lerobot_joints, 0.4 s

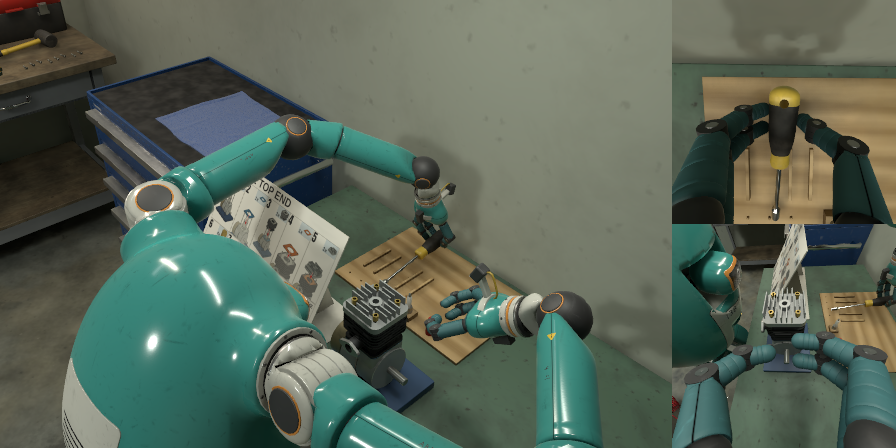R joints 3 97 26 122 -28 68 -155, 319 -217 288, -7 83 -56, 100 7 -1, 16, tips 0 -17 129, 12 16 130, -12 16 131. L joints 113 33 -107 59 -80 55 -42, 685 87 81, 33 0 -94, -3 -100 -1, 28, tips 0 22 146, 12 -23 147, -12 -24 147. Torso joints 445. Base. Camera -285 -659 1017, 52 61 -60, 76 -65 0
{"right_j1.pos": 3.1, "right_j2.pos": 97.2, "right_j3.pos": 25.6, "right_j4.pos": 122.0, "right_j5.pos": -28.5, "right_j6.pos": 68.2, "right_j7.pos": -155.4, "right_grip.pos": 12, "right_thumb_x.pos": 0.0, "right_thumb_y.pos": -16.9, "right_thumb_z.pos": 129.2, "right_index_x.pos": 11.5, "right_index_y.pos": 15.5, "right_index_z.pos": 130.3, "right_middle_x.pos": -11.5, "right_middle_y.pos": 15.9, "right_middle_z.pos": 130.5, "left_j1.pos": 113.4, "left_j2.pos": 33.1, "left_j3.pos": -107.3, "left_j4.pos": 58.9, "left_j5.pos": -80.0, "left_j6.pos": 55.4, "left_j7.pos": -41.7, "left_grip.pos": 22, "left_thumb_x.pos": 0.0, "left_thumb_y.pos": 21.9, "left_thumb_z.pos": 146.3, "left_index_x.pos": 11.5, "left_index_y.pos": -23.1, "left_index_z.pos": 147.2, "left_middle_x.pos": -11.5, "left_middle_y.pos": -24.1, "left_middle_z.pos": 147.2, "t1.pos": 445.1, "forward.pos": 0.0, "left.pos": 0.0, "turn_left.pos": 0.0}

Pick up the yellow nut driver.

{"right_j1.pos": 3.1, "right_j2.pos": 97.2, "right_j3.pos": 25.6, "right_j4.pos": 122.0, "right_j5.pos": -28.5, "right_j6.pos": 68.2, "right_j7.pos": -155.4, "right_grip.pos": 12, "right_thumb_x.pos": 0.0, "right_thumb_y.pos": -17.7, "right_thumb_z.pos": 129.3, "right_index_x.pos": 11.5, "right_index_y.pos": 15.9, "right_index_z.pos": 130.2, "right_middle_x.pos": -11.5, "right_middle_y.pos": 16.0, "right_middle_z.pos": 130.5, "left_j1.pos": 117.6, "left_j2.pos": 35.7, "left_j3.pos": -104.0, "left_j4.pos": 60.3, "left_j5.pos": -73.9, "left_j6.pos": 65.7, "left_j7.pos": -45.5, "left_grip.pos": 11, "left_thumb_x.pos": 0.0, "left_thumb_y.pos": 16.1, "left_thumb_z.pos": 144.4, "left_index_x.pos": 11.5, "left_index_y.pos": -17.4, "left_index_z.pos": 146.3, "left_middle_x.pos": -11.5, "left_middle_y.pos": -21.6, "left_middle_z.pos": 146.6, "t1.pos": 445.1, "forward.pos": 0.0, "left.pos": 0.0, "turn_left.pos": 0.0}
